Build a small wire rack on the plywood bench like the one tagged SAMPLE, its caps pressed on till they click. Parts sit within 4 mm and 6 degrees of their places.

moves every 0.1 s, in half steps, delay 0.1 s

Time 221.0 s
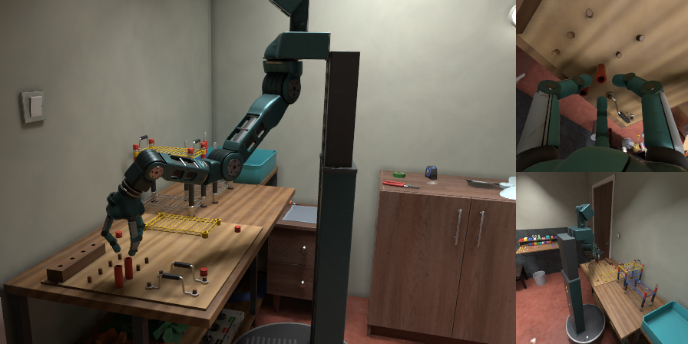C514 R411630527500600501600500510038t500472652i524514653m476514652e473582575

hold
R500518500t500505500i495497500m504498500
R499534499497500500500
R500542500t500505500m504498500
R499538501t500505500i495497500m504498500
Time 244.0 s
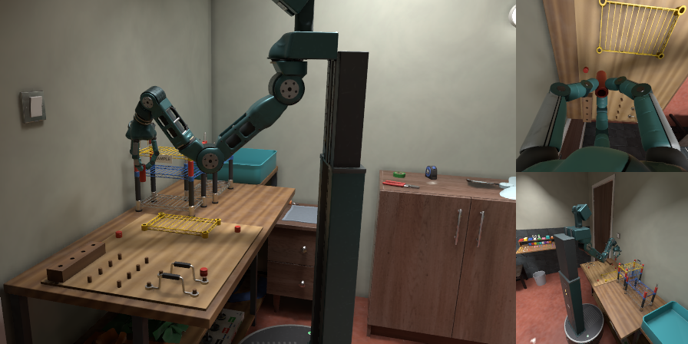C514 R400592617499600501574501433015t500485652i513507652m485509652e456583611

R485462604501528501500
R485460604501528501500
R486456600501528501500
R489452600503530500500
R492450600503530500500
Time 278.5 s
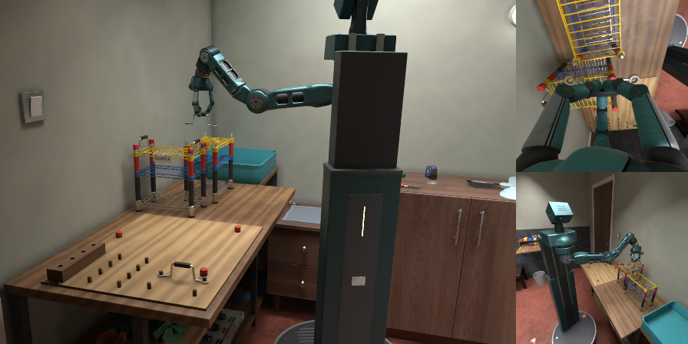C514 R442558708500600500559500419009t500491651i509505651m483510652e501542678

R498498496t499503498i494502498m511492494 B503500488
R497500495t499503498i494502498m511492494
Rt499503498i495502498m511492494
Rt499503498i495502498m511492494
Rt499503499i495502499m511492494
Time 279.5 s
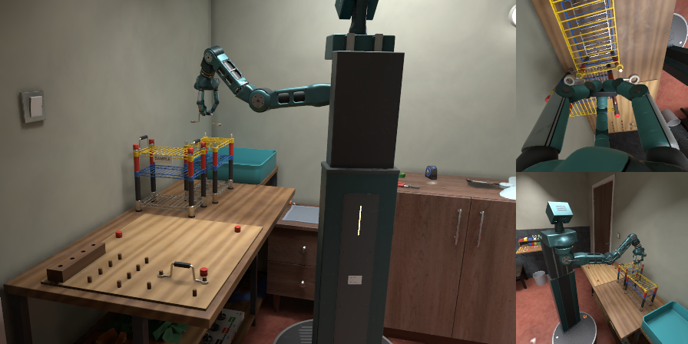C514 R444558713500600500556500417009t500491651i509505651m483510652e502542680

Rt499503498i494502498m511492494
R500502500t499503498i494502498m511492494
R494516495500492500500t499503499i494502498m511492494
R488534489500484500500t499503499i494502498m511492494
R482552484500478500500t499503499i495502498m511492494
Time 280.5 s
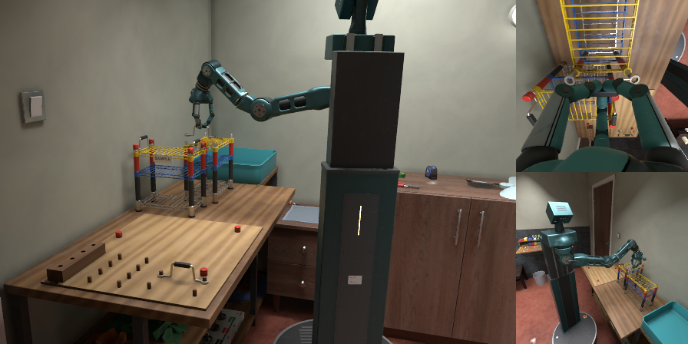C514 R439572709500600500572499430009t500491651i509505650m483510652e504551678

R501498501501500501500t499503498i494502499m511492494
Rt499504498i494502498m511492494
Rt499504498i494502498m511491494
R500500500t499503498i494502498m511491494
Rt499503498i495502498m511491494
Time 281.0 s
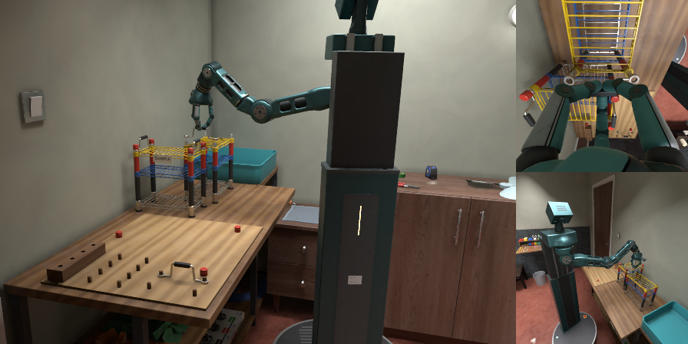C514 R439573708500600500572501431009t500491651i508505651m483510652e504552678

Rt499503498i495502498m511491494
Rt499503499i495502498m511491494
Rt499503499i495502499m511491494
R500500500499500499500t499504499i495502499m511491494
R497504500494500495500t499504498i495502498m511491494
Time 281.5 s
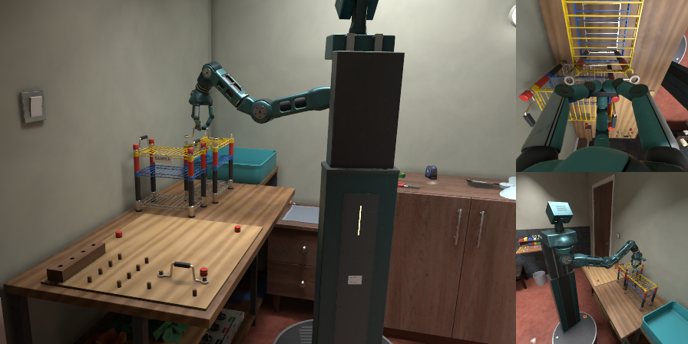C514 R439573709500600500572500431009t500491651i509505651m483510652e504552678

R494510500492502491500t499504498i494502498m511491494
R496514502t499503498i494502498m511491494
R499516499t499503498i494502498m511491494
R500516500t499503498i495502498m511491494
R500518500t499503499i495502499m511491494
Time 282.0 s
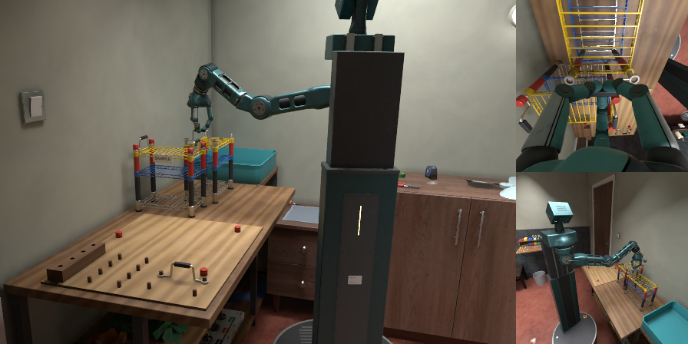C514 R438576709504600496572494430009t500491651i508505651m483510652e503549678

R503524500t499503499i495502499m511491494
R501526499t499504499i495502499m511491494
R500516500t499504498i494502498m511491494
Rt499503498i494502498m511491494
Rt499503498i494502498m511491494
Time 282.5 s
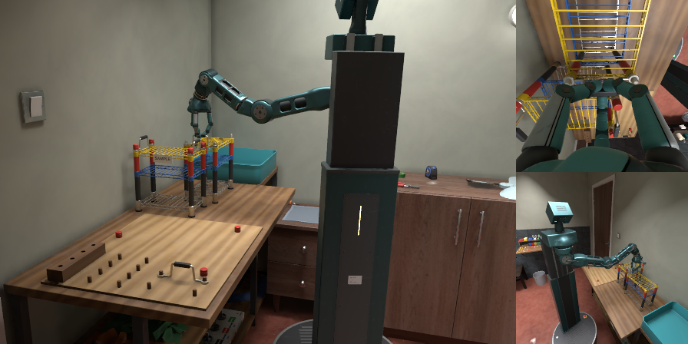C514 R438581708504600497572495431009t500491651i509505651m483510652e504552678

Rt499503498i494502498m511491494
Rt499502499i496502499m508494496
Rt500501500i499501500m503498499
R500494500t500499500i501500500m499500500
R500476500t500499500i501501500
R501454499t500498500i502501500m499501500
R504436493t500497500i503502500m499501499
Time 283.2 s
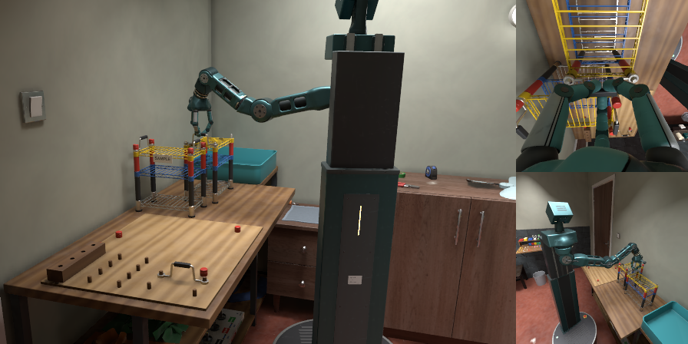C514 R438578709504600497572495431012t500489651i509505651m481511652e504551678

R510432480501502501500t500492500i507504500m496503499
R522446458503506503500t500486501i512507501m490506500
R534468434506510502500t500486501i512507502m492505501
R541494411509512505500m496503501
R545512398509512505500m500500501
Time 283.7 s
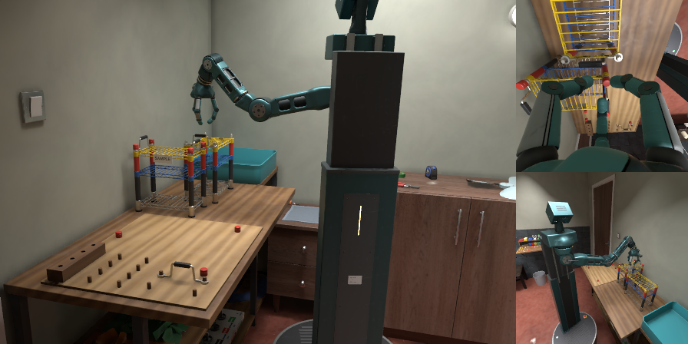C514 R444565698501600500568499427038t500474652i522512652m473516652e502550674

R545530395507512504500i502501500m502499500
R541540397506514505500m503498500
R532554400504514504500
R523562405503514503500
R514570408500514500500
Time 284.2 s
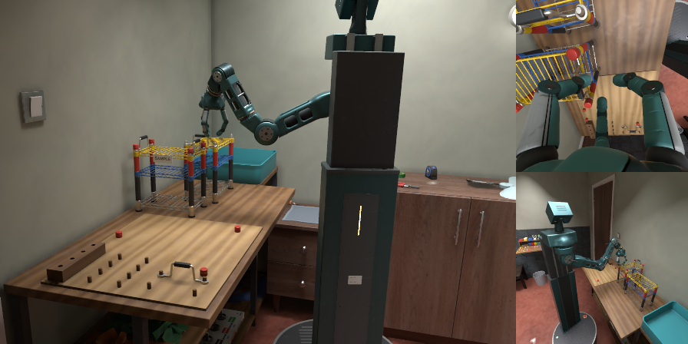C514 R454575672496600506559507420040t500472652i524514652m475514653e507569655

R510574410499514499500
R505578413499514499500
R499580416496514499500
R497582419496514499500
R494582422494514498500
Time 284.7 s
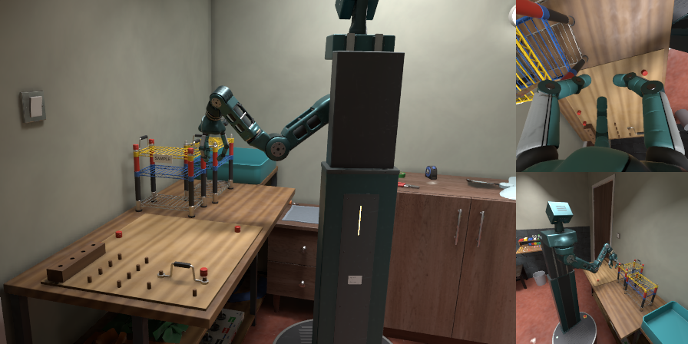C514 R455595649497600505548506413039t500472652i524514652m476514653e515580640

R491584423494514498500
R490582421494514498500
R490582424496512496500
R490576430496512499500
R492562445496510499500
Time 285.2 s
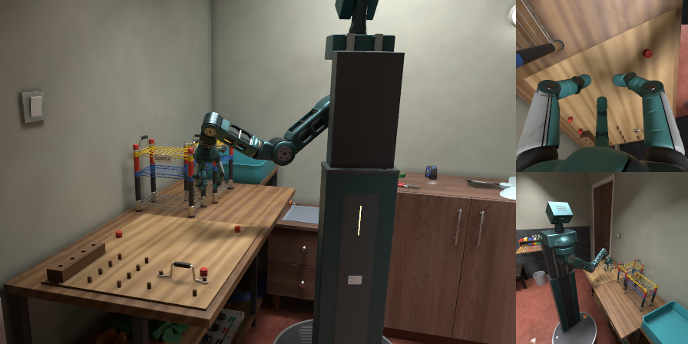C514 R453617629500600501537501407039t500472652i524514652m476514653e519582631

R495544461496508499500
R496522480
hold
hold
hold
hold
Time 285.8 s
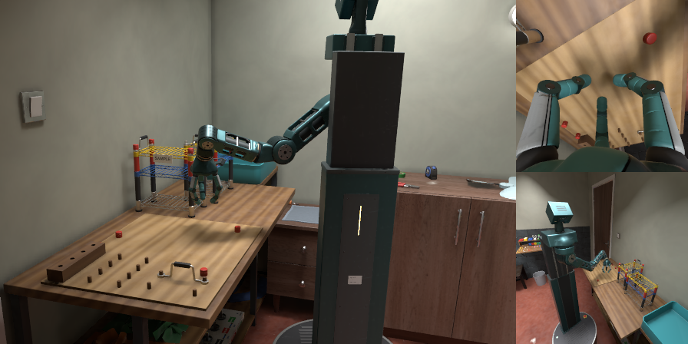C514 R452625622501600499533499406039t500472652i524514652m476514653e518580627

B494500500
B483500500
B469500500
B457500501
B447500501
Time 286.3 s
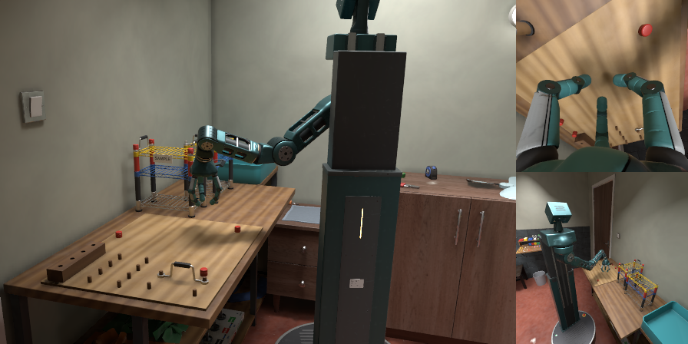C514 R452625615501600499533498406039t500472652i524514652m476514653e519580621

B440500501
B436500501
B434500501
B433500501
B436500500
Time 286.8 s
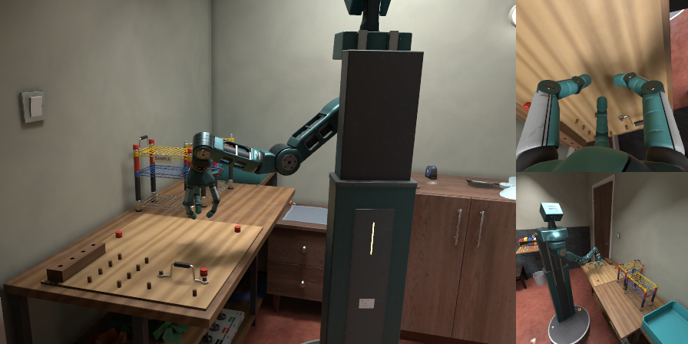C514 R453625581501600499533499406039t500472652i524514652m476514653e519580590

B442500500
B450500500
B459500500
B470500500
B484500500
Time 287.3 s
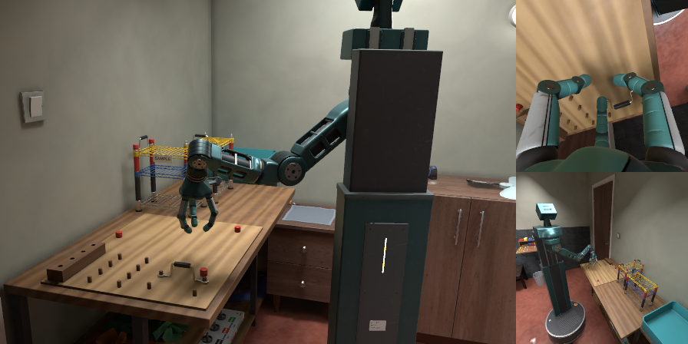C514 R454625552501600500533499406039t500472652i524514652m476514653e520580558

B493500498
B491500492
B481500482
B469501471
R501500490 B458501462
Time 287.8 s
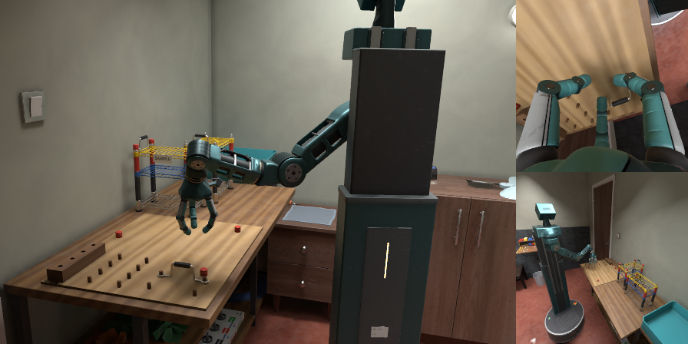C514 R454625552501600498530498405039t500472652i524514652m476514653e520580555

B448502455
B441502449
R499500501 B436503443
B432504440
B430504439
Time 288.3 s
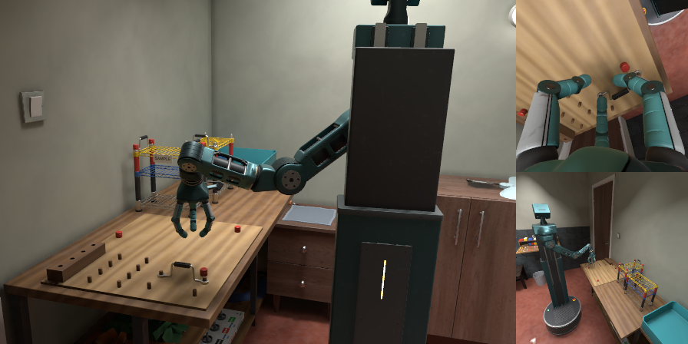C514 R453624545501600499512499401039t500472652i524514652m476514653e519580538

B431504441
B434503443
B438503446
B444503451
B452502457
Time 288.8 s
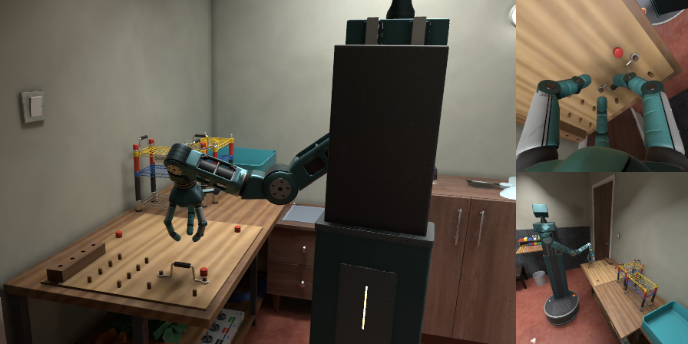C514 R449624537500600499490499401039t500472652i524514652m476514653e512580514

B462502467
R501500501 B472501476
B483501486
R501500501
hold
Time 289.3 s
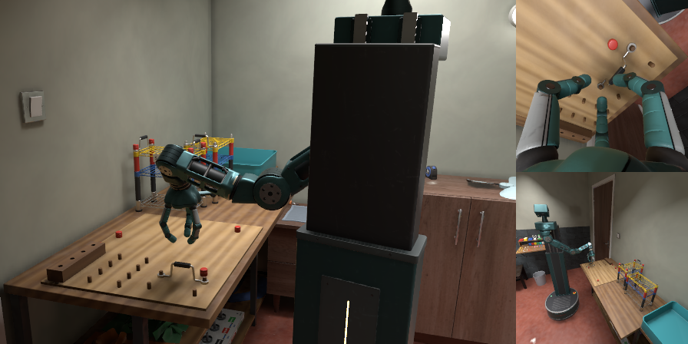C514 R448624534500600499482499402039t500472652i524514652m476514653e508580507

hold
hold
hold
R499500499
hold
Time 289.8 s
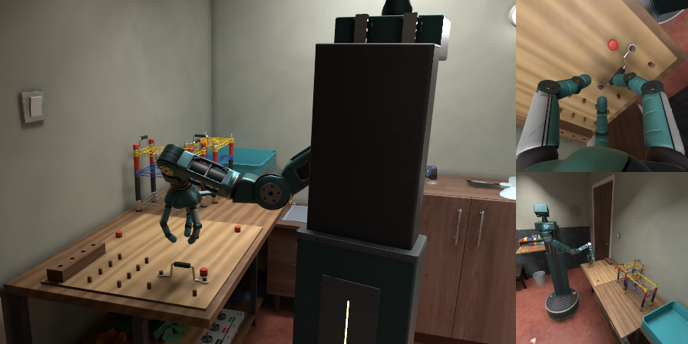C514 R448624535500600499482499402039t500472652i524514652m476514653e508580507

hold
hold
hold
R499508486500502500500 B500500500
R500518473500506500500
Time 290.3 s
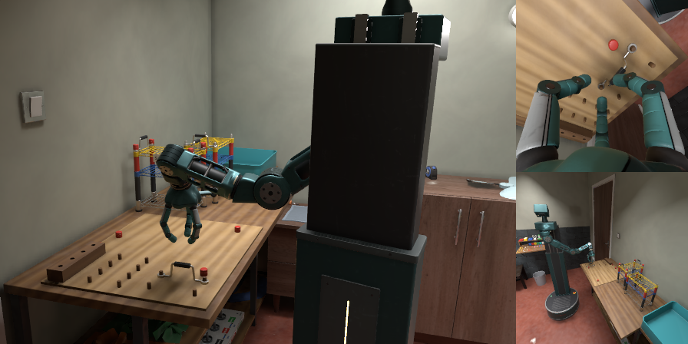C514 R448625535500600499482499402039t500472652i524514652m476514653e508580507

R499526462503508500500
R499528459503508500500
R499526462501506501500
R498518472500504500500
R499510486
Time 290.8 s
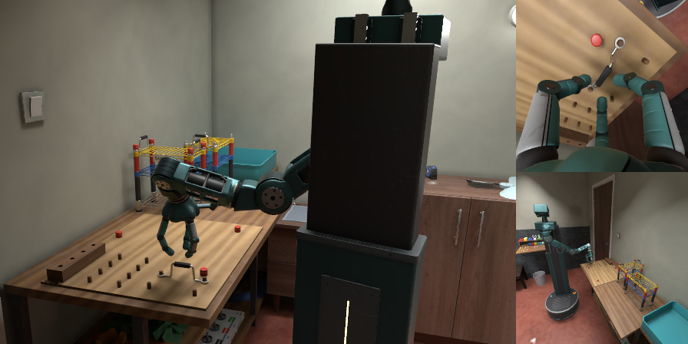C514 R448631525500600500476500403039t500472652i524514652m476514653e509582502

hold
hold
hold
hold
R500512497499502501500
R498526496
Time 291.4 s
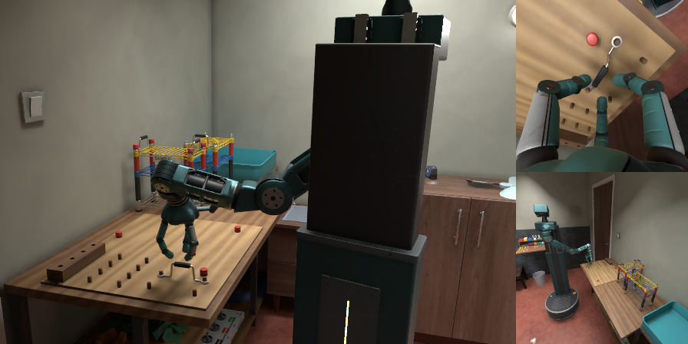C514 R448633524500600500475500403039t500472652i524514652m476514653e509582501

R500534497500502500500
R500532500
R500524500
R500516500
R500508500
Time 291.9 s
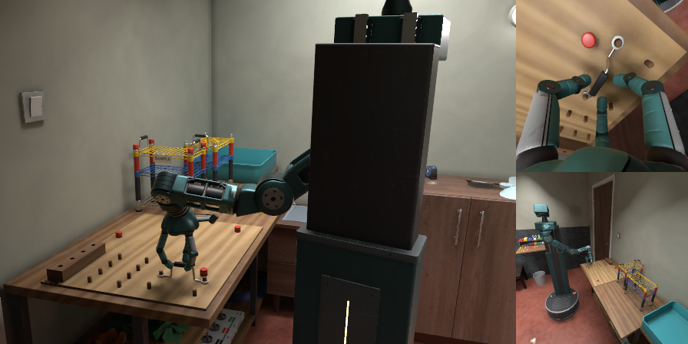C514 R447640524500600500474500403039t500472652i524514652m476514653e509582501

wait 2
Rt500502500i498499500m503498500
Rt500504500i496498500m505497500
Rt500504500i496498500
Rt500504500i496498500m505497500
Rt500504500i496498500m505497500
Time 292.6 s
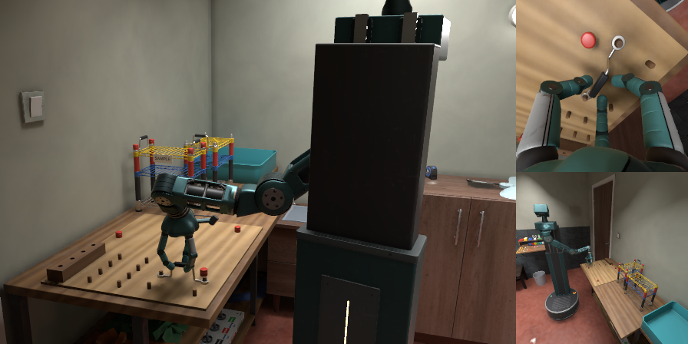C514 R447640524500600500474500403031t500476652i521512652m480511653e509582501

Rt500504500i496498500m505497500
Rt500504500i496497500m505497500
Rt500504500i496497500m505497500
Rt500504500i496497500m505497499
Rt500499500i495497500m506497499
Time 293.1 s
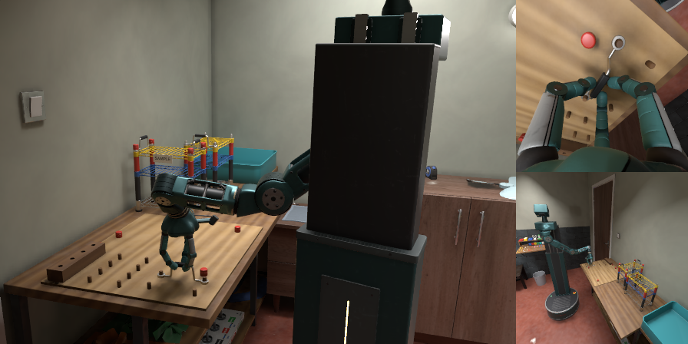C514 R447640524500600500474500403019t500481652i516509653m486508653e509582501

Ri495497500m501499499
Ri495497499
Ri495497500
Ri495497500
Rt500504498i497498498m504498498
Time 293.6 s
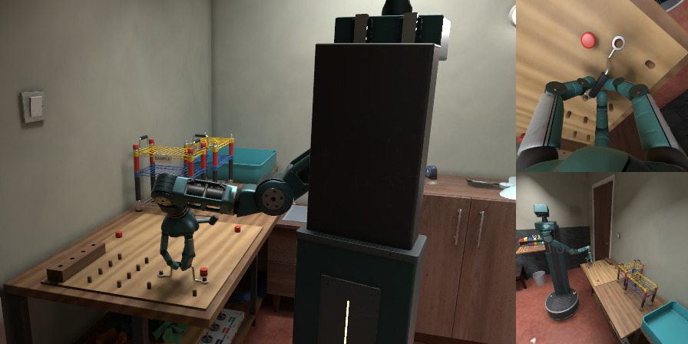C514 R447640524500600500474500403014t500479653i510506653m488507652e509582501

Rt500508497i494496495m508496496
Rt500510496i492495494m510494495
Rt500509497m507496497
Rt500508497i494496496m505497498
Ri494496496m504497498
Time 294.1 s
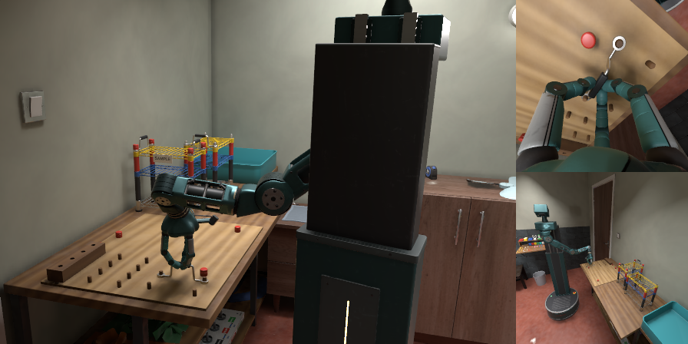C514 R447640524500600500474500403008t500480653i507504651m492504651e509582501

Ri494496496
R500496500i495496496m504497497
R500476500i495495496m504497497
R501454501i495495497m504496498
R506436505i496495497m504496498
R512434513500502500500i496495497m503496497
R526448534500506500500t500509496i496495497m503496497
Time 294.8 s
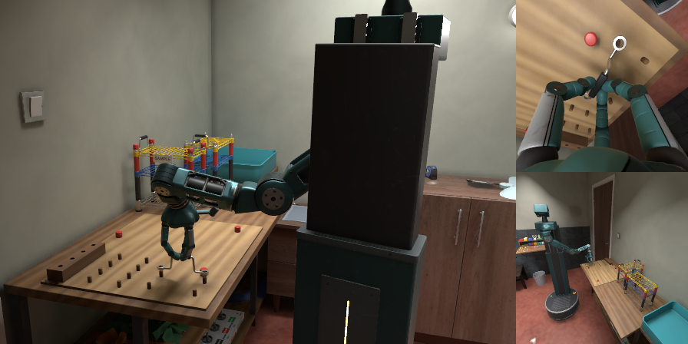C514 R448632524500600500474500403008t500480653i507504651m492504651e509582501

R543468554500508500500i496494497m503496497
R558488570500510500500i496494497m503496498
R563500574500512500500i497494497m503496498
R556508560501512499500i497494497m503495498
R541508541501508499500i497494497m503495498
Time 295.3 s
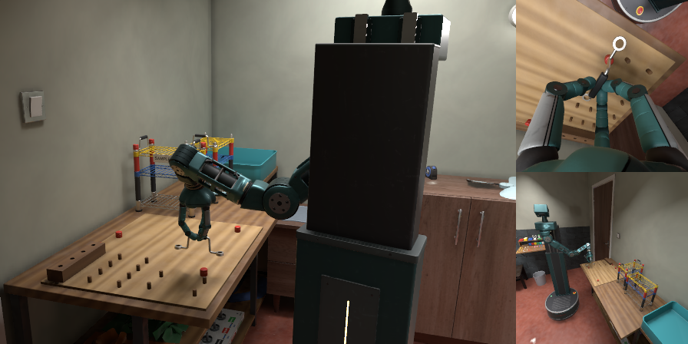C514 R459625538499600500467500406008t500480653i507504651m492504650e515587508

R521504521i497494497m503495498
Ri497494497m502495498
Ri497494498m502495498
Ri498494498m502495498
R500500500i498494498m502495498 B501500501
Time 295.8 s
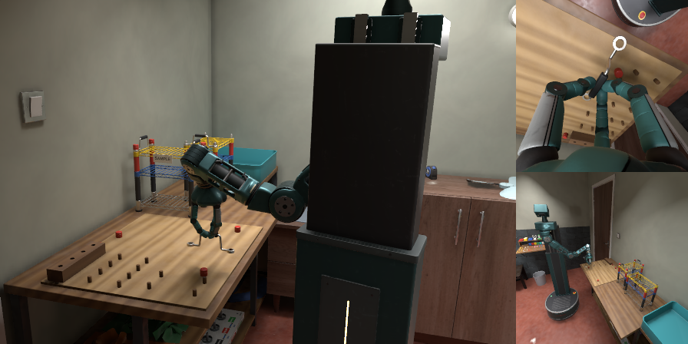C514 R464626544500600500463500407008t500480653i507504651m492504651e518590511

Ri498493497m502495498 B507500509
Ri498493497m502495498 B519500523
R501500501i498494497m502495498 B534501540
R502500504i498494498m501495498 B546502554
Ri498494498m501495498 B555503564
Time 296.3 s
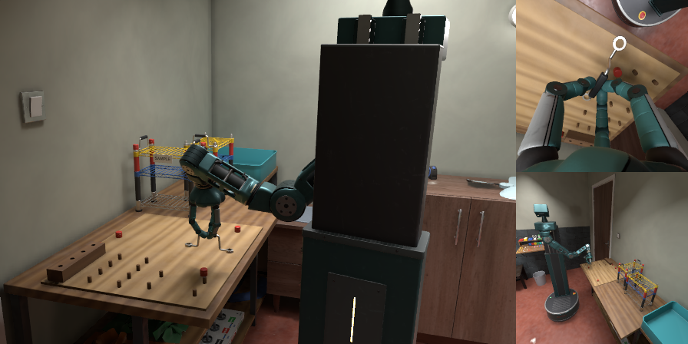C514 R463626543500600501469501405008t500480653i507504651m492504651e519590514

Rt500510496i498494498m501495498 B559504569
Ri498494498m501495499 B560504570
Ri498494498m501494499 B557503567
Ri498494498m501494499 B550503559
Ri498494498m501494498 B540502549
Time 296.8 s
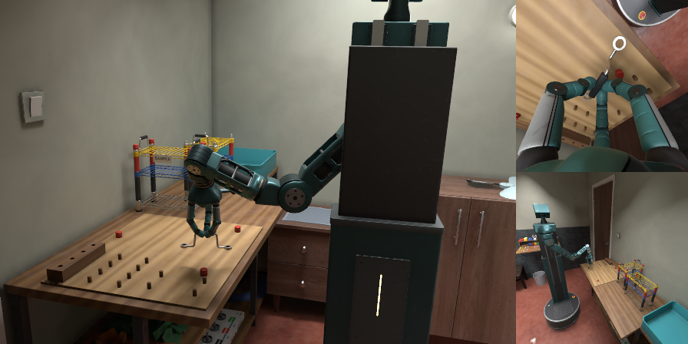C514 R461626546500600500493500400008t500480653i507504651m492505651e523590530

Ri498494498m501494498 B529501534
Ri498494498m501494498 B515501516
Ri498494497m501494498 B507500507
R501500496i498494497m501494498 B509501507
R501500499i498494497m501494498 B519501515
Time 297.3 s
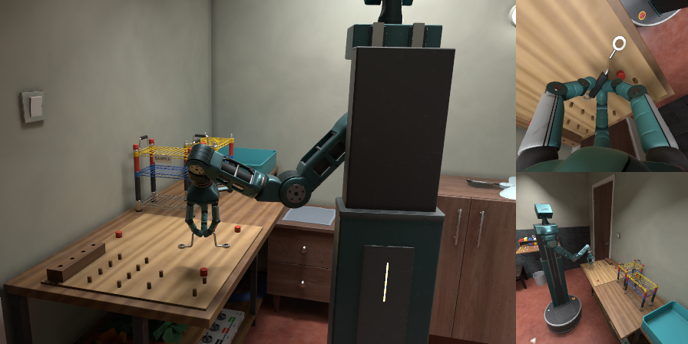C514 R460626546500600500504500400008t500480653i507504651m492505651e523590538

Ri498494498m501494498 B530501522
Ri498494498m501494498 B540501526
Ri498494498m501494498 B549502532
Ri498494498m501494498 B555502538
Ri498494498m501494498 B561502541
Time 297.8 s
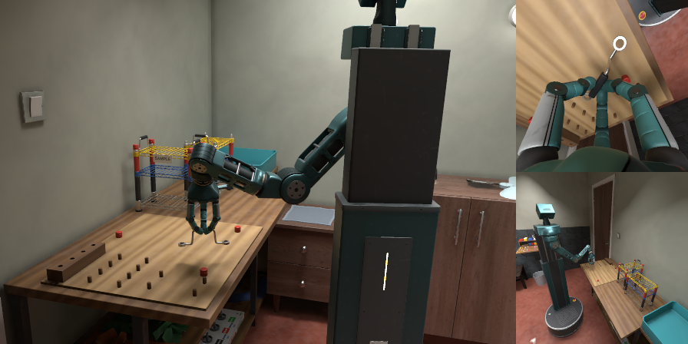C514 R459626553499600500513500401008t500480653i508504651m492505651e523590549

R500500497i498494498m501494499 B566503545
Ri498494498m501494499 B569503549
Ri498494497m501494498 B571504550
Ri498494498m501494498 B572504550
Ri498494498m501494498 B571504550
